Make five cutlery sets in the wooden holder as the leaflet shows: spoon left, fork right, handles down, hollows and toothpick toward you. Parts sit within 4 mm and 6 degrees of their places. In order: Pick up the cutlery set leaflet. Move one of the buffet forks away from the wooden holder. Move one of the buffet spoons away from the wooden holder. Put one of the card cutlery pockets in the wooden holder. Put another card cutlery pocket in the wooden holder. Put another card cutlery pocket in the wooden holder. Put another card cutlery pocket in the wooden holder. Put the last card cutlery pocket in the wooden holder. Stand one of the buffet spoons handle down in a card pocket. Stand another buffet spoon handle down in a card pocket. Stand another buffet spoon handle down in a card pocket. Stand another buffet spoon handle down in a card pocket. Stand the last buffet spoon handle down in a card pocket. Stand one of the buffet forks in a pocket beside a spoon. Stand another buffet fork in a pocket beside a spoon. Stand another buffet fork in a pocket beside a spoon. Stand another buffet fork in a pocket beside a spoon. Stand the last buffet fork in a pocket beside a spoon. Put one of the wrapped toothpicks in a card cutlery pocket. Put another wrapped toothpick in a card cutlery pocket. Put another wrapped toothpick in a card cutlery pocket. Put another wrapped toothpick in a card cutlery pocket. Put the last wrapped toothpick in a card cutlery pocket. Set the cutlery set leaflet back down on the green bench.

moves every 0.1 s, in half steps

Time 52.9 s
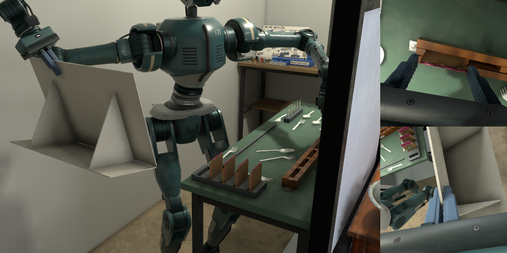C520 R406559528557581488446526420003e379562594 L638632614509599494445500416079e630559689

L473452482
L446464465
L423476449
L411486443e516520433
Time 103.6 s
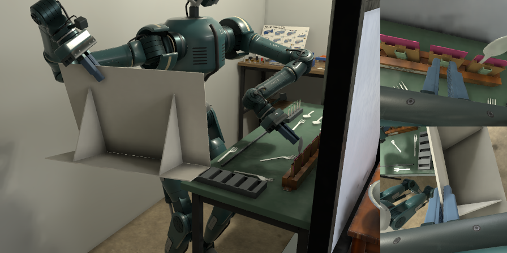C520 R441559508559581503469526409003e398562565 L596628565567560456444501417016e613572636

L562506598509500513500e562476602
L563508596509500513500e554478609
L565508596509500513500e544474613
L565508596507500512500e535472622
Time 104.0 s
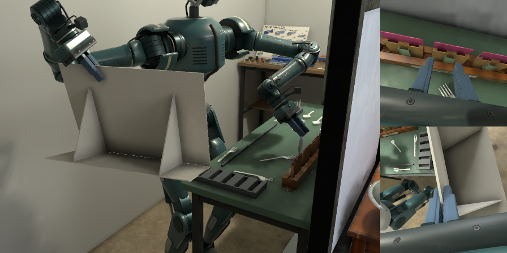C520 R441559508559581503469526409003e398562565 L609630586561569460443501418033e625567659

L565508594507500512500e523472624
L565508592507500510500e511474623
L567510592507500510500e499478626
L567512592509500513500e489478628
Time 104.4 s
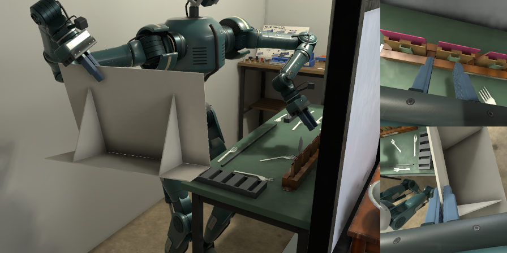C520 R441559508559581503469526409003e398562565 L624632606554575463443501418033e628561686

L567512592509500513500e479476619
L567512590507500512500
L567514590509500513500
L569516590509500513500
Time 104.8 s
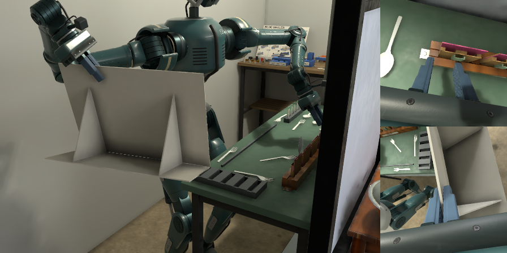C520 R441559508558581503469526409003e398562565 L638634626546583468443501418033e622557711

L569520586511500515500
L569522584511500517500
L558524567511502517500
L543526547511502517500
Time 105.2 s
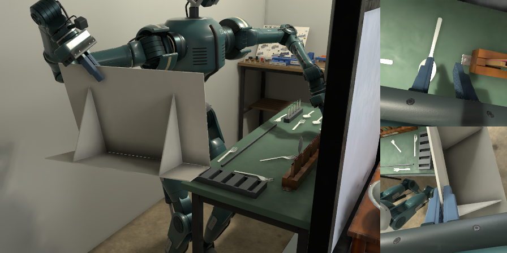C520 R441559508559581503469526409003e398562565 L652639643536590474442500418033e615557722

L527522524509500513500
L512510509504500504500
L502502502
hold
